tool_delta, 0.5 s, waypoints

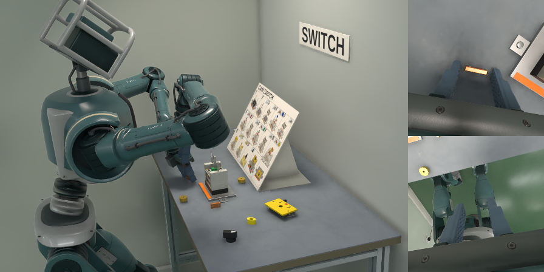R -98 563 1355, -16 99 -5, 25 -1 -97, 33. L -108 767 1661, 28 94 20, 57 0 -82, 45. Base. Camera 1586, -2 35 94, 100 7 0

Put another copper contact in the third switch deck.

L501500498500500500456 B500500500
